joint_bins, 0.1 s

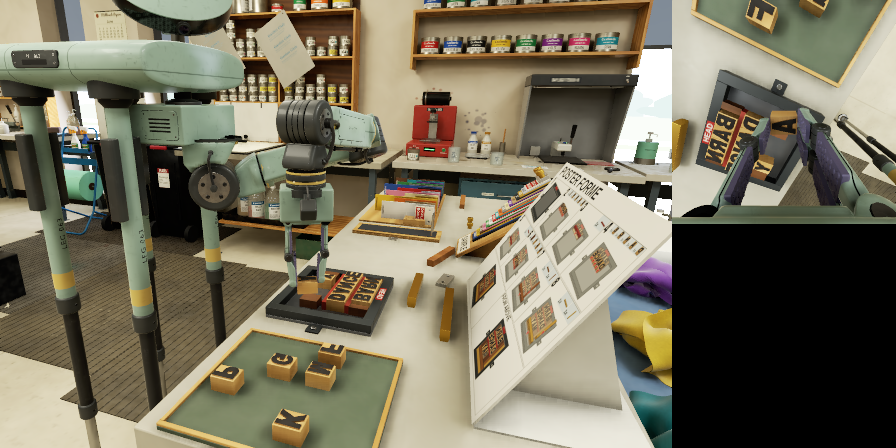R joints -30 105 72 122 69 97 -30, 543 -217 83, 1 -1 -100, -91 -41 0, 33. Torso joints 619. Base. Camera 787 -818 365, -29 91 -29, 95 31 2

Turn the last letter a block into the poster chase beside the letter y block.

114 129 125 136 125 127 154 60 128 128 128 128
